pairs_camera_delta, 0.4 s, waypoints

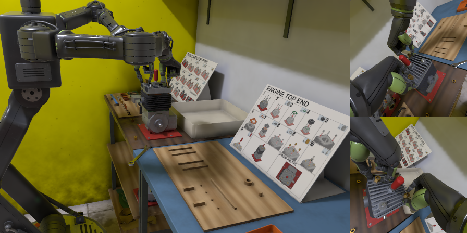R -37 -146 1297, -6 91 41, 43 -35 83, 8, tips 14 30 125, 15 63 126, 7 43 69, -10 41 61, -21 39 56. L -132 -164 1336, 5 96 28, -98 0 19, 9, tips 15 -30 124, 16 -64 125, 7 -44 70, -10 -41 64, -22 -40 58. Base. Camera 559, 4 -94 -35

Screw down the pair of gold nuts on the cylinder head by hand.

R: position x=+2 y=+1 z=-2 rotation rx=+1.8 ry=-31.3 rz=-11.4 grip=-1 thumb thumb_x=+1 thumb_y=+0 thumb_z=+0 index index_x=+0 index_y=+0 index_z=+0 middle middle_x=+0 middle_y=+0 middle_z=+3 ring ring_x=+0 ring_y=+0 ring_z=+3 little little_x=+1 little_y=+0 little_z=+3 | L: position x=+2 y=+0 z=+0 rotation rx=+1.5 ry=-32.1 rz=-9.8 grip=+1 thumb thumb_x=-1 thumb_y=-1 thumb_z=+0 index index_x=+0 index_y=+1 index_z=+0 middle middle_x=+0 middle_y=+0 middle_z=+3 ring ring_x=+0 ring_y=+1 ring_z=+2 little little_x=+0 little_y=+0 little_z=+1 | base forward=+0 left=+0 turn_left=+0.0
